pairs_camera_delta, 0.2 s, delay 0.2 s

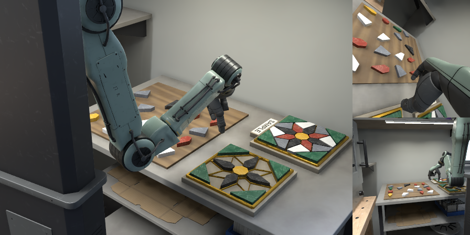R 133 13 1523, 17 85 49, -23 -45 86, 44, tips 19 13 149, 19 99 150, 8 53 89, -13 49 80. Base. Camera 821, 1 -88 -47

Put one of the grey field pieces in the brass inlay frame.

position x=-60 y=-40 z=+72 rotation rx=+0.5 ry=-10.6 rz=-5.2 thumb thumb_x=+0 thumb_y=+0 thumb_z=+0 index index_x=+0 index_y=+0 index_z=+0 middle middle_x=+0 middle_y=+0 middle_z=+0 ring ring_x=+0 ring_y=+0 ring_z=+0 | base forward=+0 left=+0 turn_left=+0.0
